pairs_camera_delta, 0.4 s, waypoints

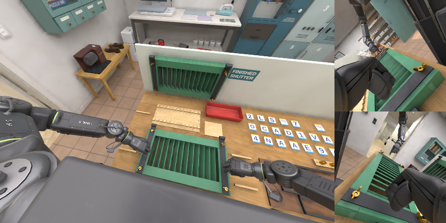R 278 285 527, -29 57 77, -88 -48 2, 0, tips 18 37 68, 14 42 105, 5 36 62, -8 34 56, -19 32 50. L -112 213 578, 24 62 75, -90 -15 42, 0, tips 18 -37 68, 14 -40 105, 5 -37 62, -9 -34 56, -19 -32 51. Base. Camera 689, 0 -58 -82

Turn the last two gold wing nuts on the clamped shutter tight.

R: position x=+25 y=-87 z=+60 rotation rx=+0.4 ry=+0.9 rz=+1.3 thumb thumb_x=+1 thumb_y=+0 thumb_z=+0 index index_x=+0 index_y=-1 index_z=+0 middle middle_x=+0 middle_y=+0 middle_z=+0 ring ring_x=+0 ring_y=-1 ring_z=+0 little little_x=+0 little_y=+0 little_z=+0 | L: position x=-18 y=+63 z=-37 rotation rx=-0.5 ry=+0.2 rz=+0.4 thumb thumb_x=+0 thumb_y=+0 thumb_z=+0 index index_x=+0 index_y=+1 index_z=+0 middle middle_x=+0 middle_y=+0 middle_z=+0 ring ring_x=+0 ring_y=+0 ring_z=+0 little little_x=+0 little_y=+0 little_z=+1 | base forward=+0 left=+0 turn_left=+0.0
